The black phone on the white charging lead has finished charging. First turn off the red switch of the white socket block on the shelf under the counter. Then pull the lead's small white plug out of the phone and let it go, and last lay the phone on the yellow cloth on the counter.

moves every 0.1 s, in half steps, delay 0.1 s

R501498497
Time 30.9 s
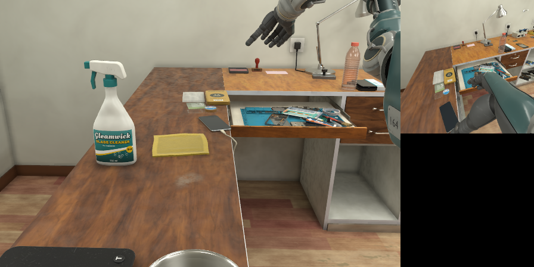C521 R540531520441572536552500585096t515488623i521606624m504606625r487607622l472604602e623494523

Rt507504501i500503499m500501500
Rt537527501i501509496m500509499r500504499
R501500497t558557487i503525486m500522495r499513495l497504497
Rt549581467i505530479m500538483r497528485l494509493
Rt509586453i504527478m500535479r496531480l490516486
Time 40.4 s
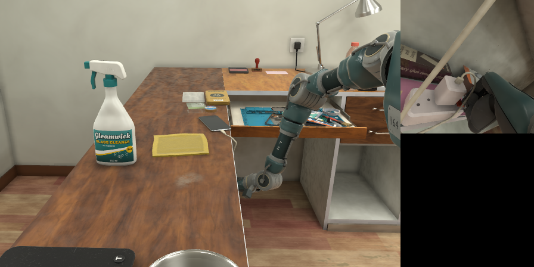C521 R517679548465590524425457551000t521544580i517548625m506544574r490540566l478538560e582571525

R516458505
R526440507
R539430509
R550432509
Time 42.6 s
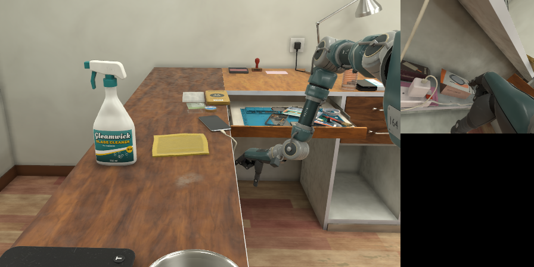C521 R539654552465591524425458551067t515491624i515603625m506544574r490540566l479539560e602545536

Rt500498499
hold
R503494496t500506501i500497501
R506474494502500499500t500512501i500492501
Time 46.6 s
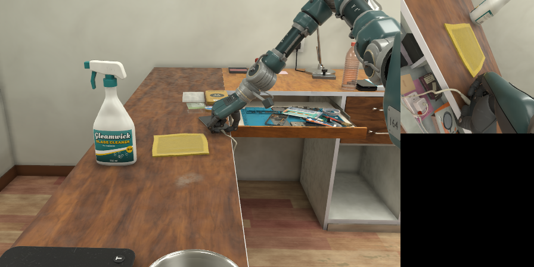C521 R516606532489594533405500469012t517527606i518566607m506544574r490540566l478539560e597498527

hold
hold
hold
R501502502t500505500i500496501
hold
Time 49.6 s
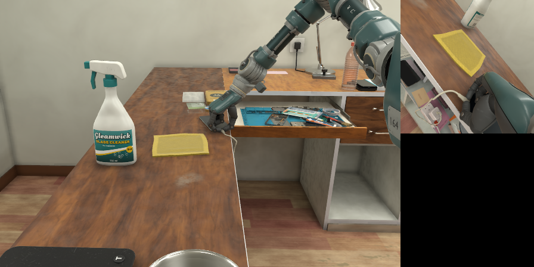C521 R515606532499600501405499469000t519536606i519556608m506545563r490542556l478541551e592499527

R504512500464500487500
R507514501464502487500
R507514501464502487500
R506516499465502485500
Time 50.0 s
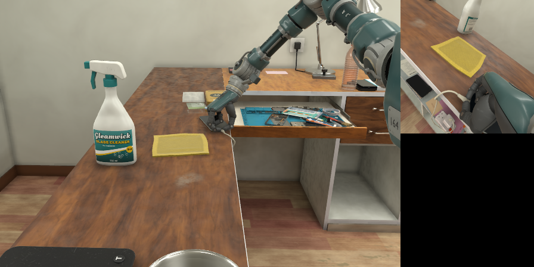C521 R516606531507596474405499469000t519537606i519556608m506545563r490543556l478542550e587505529

R504516500465500485500
R504516500464500487500
R504510500
R506500499502502499500
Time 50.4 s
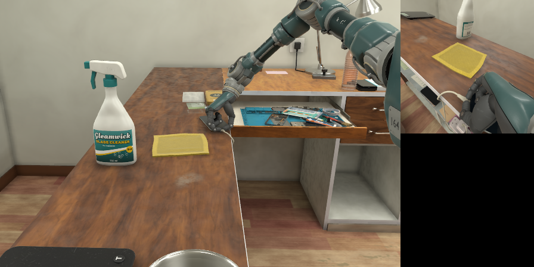C521 R515606530513589456405498469000t519536606i519555609m506545563r490543555l478542550e583511530

R507498496522502502500
R504502495531500506500
R504508495t502520486i505481485
R505514497492500498500t501518488i504483487m500500499
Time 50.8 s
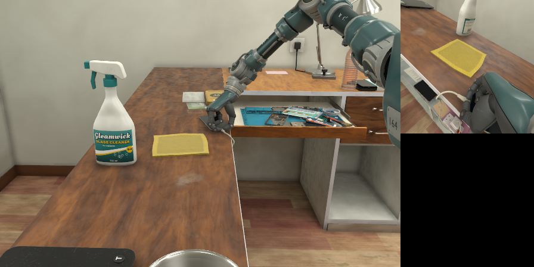C521 R516606531509595472405500469000t519537606i519555608m506545563r490543556l478542550e586505529

R504516500470500491500t502520486i505481485
R504516500464500487500t502522484i505480483
R507516501471500488500
R507518501482502491500
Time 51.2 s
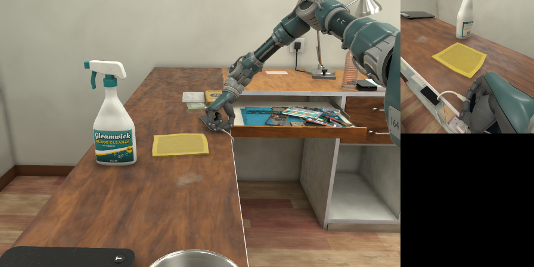C521 R515606531513589457405499469000t519536606i519555608m506545562r490543555l478542550e584511530

R508512498496502497500i505480483m500500501
R507502496513502500500
R507498496524500503500
R504502495531500506500
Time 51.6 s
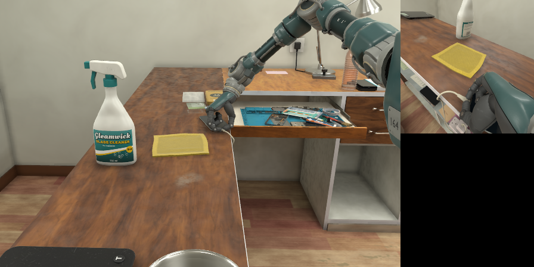C521 R516606531512591461405499469000t519536606i519555608m506545563r490543555l478542550e585511530

R504508495
R504514495492500498500t501520486i504482485
R504516500470500491500t502522484i505480483
R504514500464500487500i505480484
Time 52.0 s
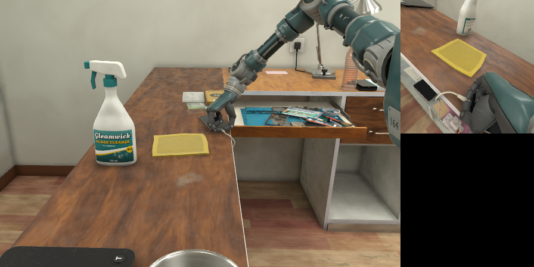C521 R516607531510594466405499469000t519536605i519555607m506545563r490543556l478542550e586507529

R504514500471500488500
R506518499482502491500
R508512498498502496500
R507502496514502501500
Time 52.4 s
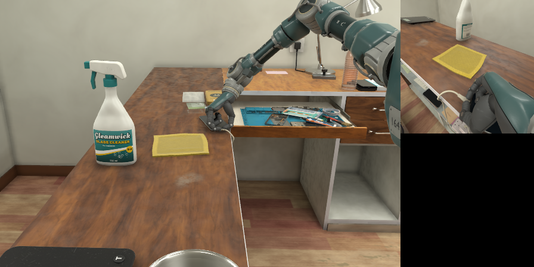C521 R515606531513588454405498469000t519536606i519555608m506545563r489543555l478542550e584514531

R504498495525500505500
R504502495529500507500
R504508495
R504512495494500497500t501520487i504482486
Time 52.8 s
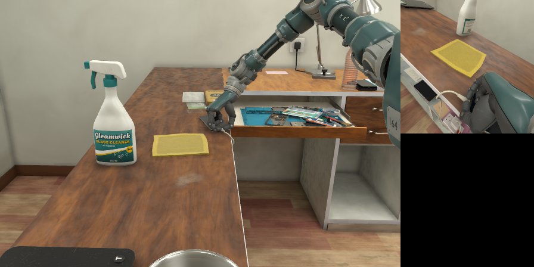C521 R516606531509595471405500469000t519536606i519555608m506545563r490543556l478542550e587507530

R504516498472500490500t502522485i505480484
R504514500464500487500
R506514499469502489500
hold
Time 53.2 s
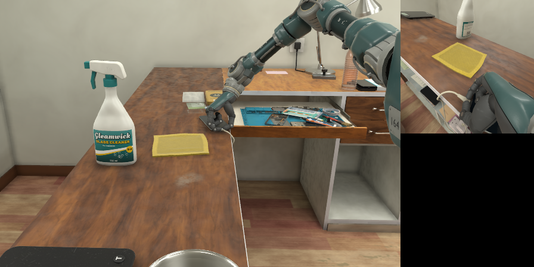C521 R516606531513589456405499469000t519536605i519555607m506545563r490543555l478542550e585512531

R508514498498500496500
R507502496514500501500e516484500
R506498494525500505500e523468497
R504502495531500506500
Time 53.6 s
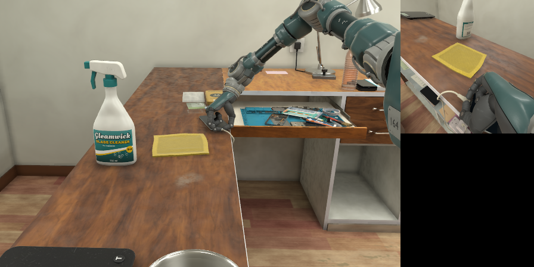C521 R516606531512591461405499469000t519536606i519555607m506545563r490543555l478542550e586512531

R504508495518500504500t501521486i504481486
R504512498492500498500t501517489i504485489m500501499
R502514499470502491500t501519487i504483487
R504514500464502487500t502521486i505481486
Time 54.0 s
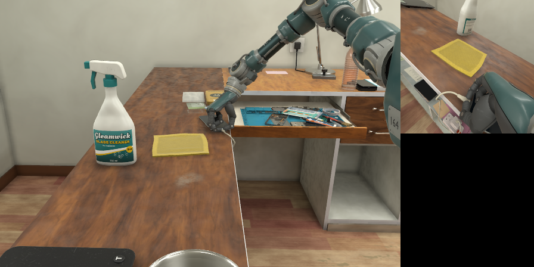C521 R516607531511593466405500469000t519536605i519555607m506545562r490543556l478542550e588509530

R504514500471500488500t502523485i505480485
R506518499482500491500m500499501
hold
hold
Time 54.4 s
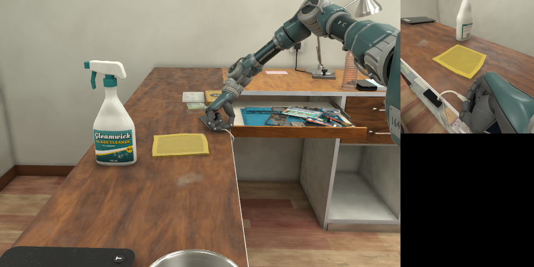C521 R515606531513588454405498468000t520536606i519554607m506545563r489543555l478542550e586516532

hold
hold
hold
hold
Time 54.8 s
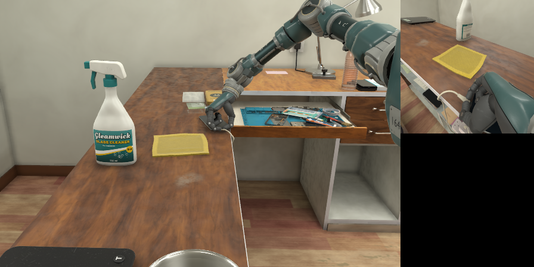C521 R515606531513588454405498468000t520536606i519554607m506545563r489543554l478542550e586516532

hold
hold
R507508496508502498500
R507498496524502503500
R506500494532500505500
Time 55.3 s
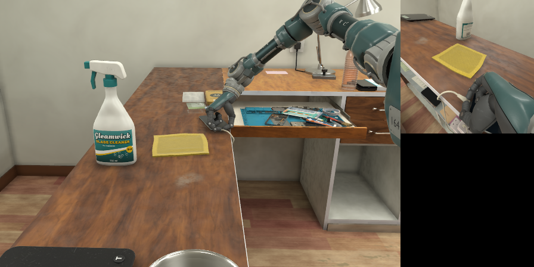C521 R516606531512590459405498469000t519536606i519555607m506545563r490543555l478542550e587514532

R504504495529500507500
R504510495505500502500t501521486i504482486
R504514498478500493500t502523484i505480484
R502514499464500487500
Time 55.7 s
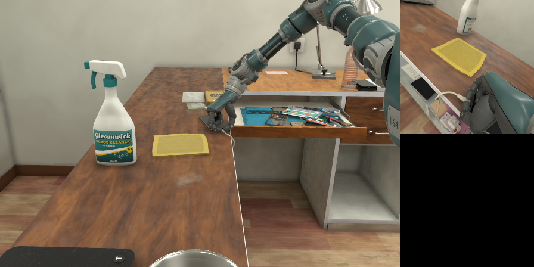C521 R516607531509595471405500469000t519536606i519555607m506545563r490543556l478542550e590508530

R503512501463500486500i504481486
R507514501474502489500
R509516500487502493500
R508508498509500500500
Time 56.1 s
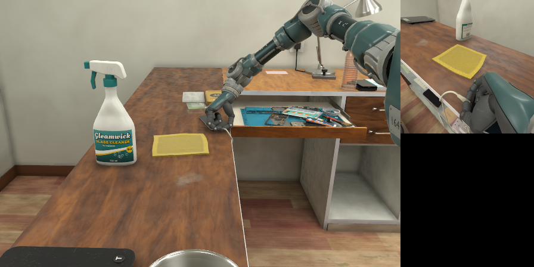C521 R515606530514588454405498469000t519536607i520553605m506545563r490542554l478542550e586516532

R508498498524500503500
R507500496532500508500
R504502495530500509500
R503508494507500501500t501519487i503486491m500501499
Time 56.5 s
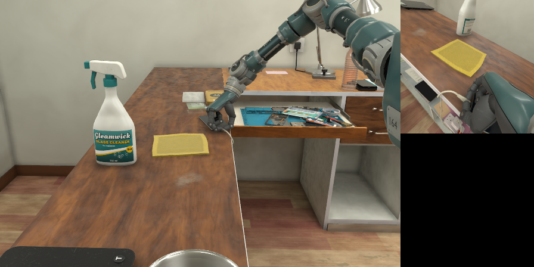C521 R516607531509595470405499469000t519537606i520553605m506545563r490543555l478542550e590510531

R503512496480500492500t501518487
R503514501462500488500t502520486i504485490
R505514502462502488500t502522484i504483488
R507514501474502489500m500499501
